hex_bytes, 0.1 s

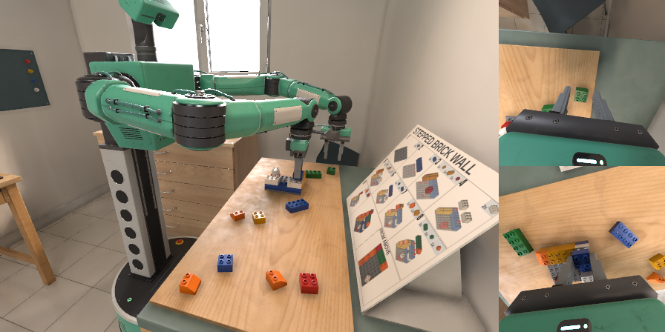R 162 319 734, 0 100 0, -32 0 -95, 31. L 343 333 927, 0 100 -1, 91 0 -41, 44. Base. Camera 406, 0 37 93, 100 1 0

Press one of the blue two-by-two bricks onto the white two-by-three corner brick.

800800800800800800FFF8008008008008008009AB800800800
